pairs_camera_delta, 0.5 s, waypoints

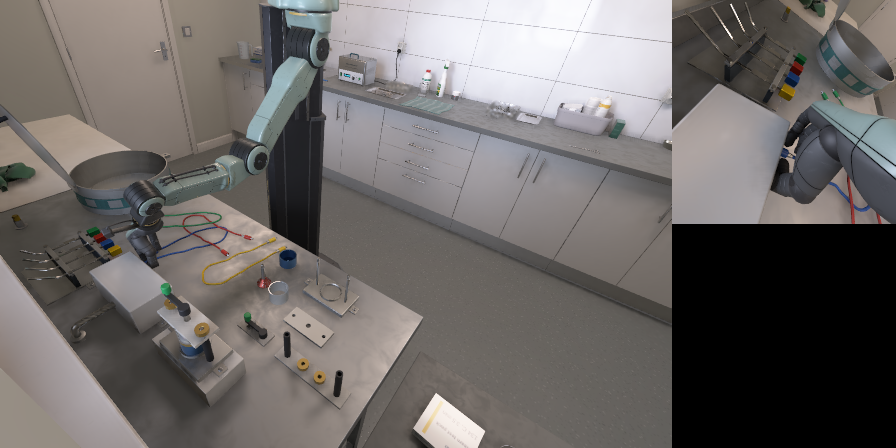R -550 121 965, 8 90 43, -71 -25 66, 12, tips 22 34 128, 23 79 130, 8 53 89, -13 48 79. Base. Camera 745, 7 -80 -59

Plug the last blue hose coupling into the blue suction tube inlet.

position x=-1 y=-33 z=+7 rotation rx=+1.3 ry=-2.5 rz=+0.6 thumb thumb_x=+0 thumb_y=+0 thumb_z=+0 index index_x=+0 index_y=+0 index_z=+0 middle middle_x=+0 middle_y=+0 middle_z=+0 ring ring_x=+0 ring_y=+0 ring_z=+0 | base forward=+0 left=+0 turn_left=+0.0
